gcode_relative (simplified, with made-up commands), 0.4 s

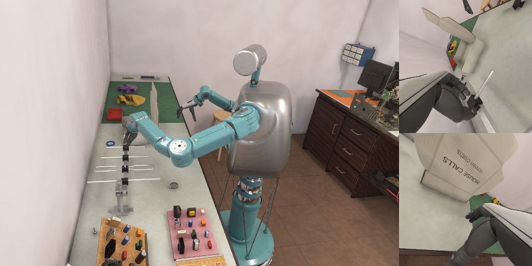R 492 -282 102, 0 0 -100, 100 0 0, 96, tips 15 -12 123, 21 106 124, 4 106 125. L 640 238 148, 34 18 -92, -45 89 0, 29, tips 15 -25 124, 21 -69 125, 4 -69 125. Base. Camera 22 1313 886, 20 -86 -47, -96 -27 9

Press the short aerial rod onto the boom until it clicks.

T2 G91 G1 X2.4 Y1.4 Z5.2 A-6.3 B12.9 C-0.7 S29.9
T2 M100 (middle) 0.0 -0.9 0.0
